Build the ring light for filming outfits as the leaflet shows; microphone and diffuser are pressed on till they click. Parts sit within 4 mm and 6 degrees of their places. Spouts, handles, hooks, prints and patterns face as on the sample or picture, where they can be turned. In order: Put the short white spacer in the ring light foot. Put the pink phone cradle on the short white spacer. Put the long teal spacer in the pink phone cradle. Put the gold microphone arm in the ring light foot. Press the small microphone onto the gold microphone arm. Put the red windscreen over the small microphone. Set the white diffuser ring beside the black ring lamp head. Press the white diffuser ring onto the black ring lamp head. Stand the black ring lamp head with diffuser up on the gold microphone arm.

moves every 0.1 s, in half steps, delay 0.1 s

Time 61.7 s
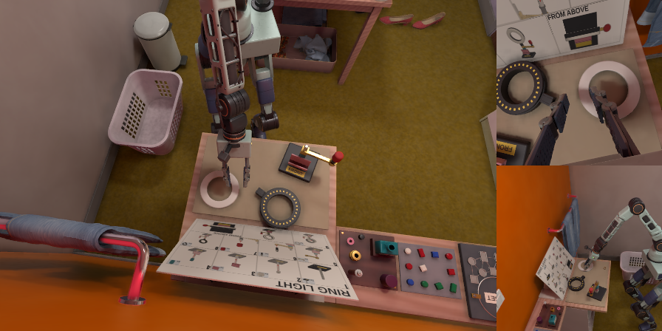C569 R488698311499589455400500503044e481567397

R498502499
hold
hold
R500520497
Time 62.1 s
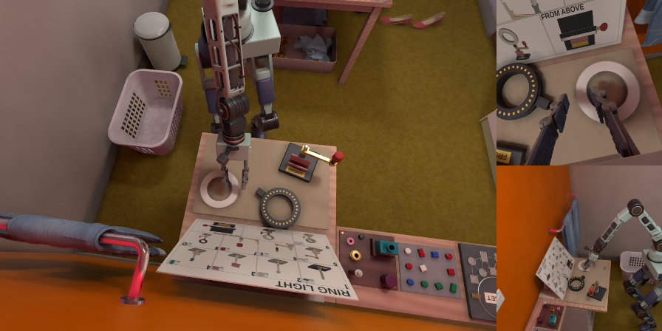C569 R487699310497589455400500505044e483568396

R497538493
R499542492498498499500
R497530493
R500516497
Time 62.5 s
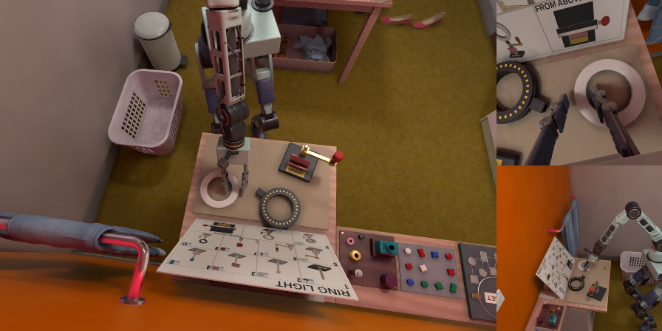C569 R487706309498589454400500505044e486571392

R501506498
hold
R499500502500500500476
hold
